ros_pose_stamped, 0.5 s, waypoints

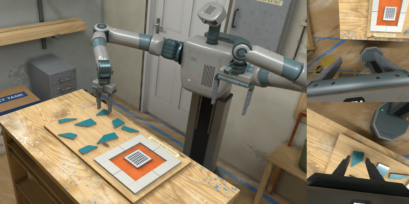R 468 -409 53, 0 0 -100, -11 99 0, 62. L 444 273 328, 0 0 -100, 0 -100 0, 128. Camera 1594 582 974, -74 -44 -50, -55 83 8
right_pose: {position: {x: 0.4680, y: -0.4093, z: 0.0535}, orientation: {x: 0.057, y: -0.998, z: -0.002, w: 0.002}}
right_gripper: {position: 0.0619}
left_pose: {position: {x: 0.4443, y: 0.2732, z: 0.3280}, orientation: {x: -1.000, y: 0.000, z: 0.001, w: 0.001}}
left_gripper: {position: 0.1280}

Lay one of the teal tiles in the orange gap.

right_pose: {position: {x: 0.4653, y: -0.4101, z: 0.0378}, orientation: {x: 0.056, y: -0.998, z: -0.002, w: 0.002}}
left_pose: {position: {x: 0.4438, y: 0.2731, z: 0.3278}, orientation: {x: -1.000, y: 0.000, z: 0.001, w: 0.000}}
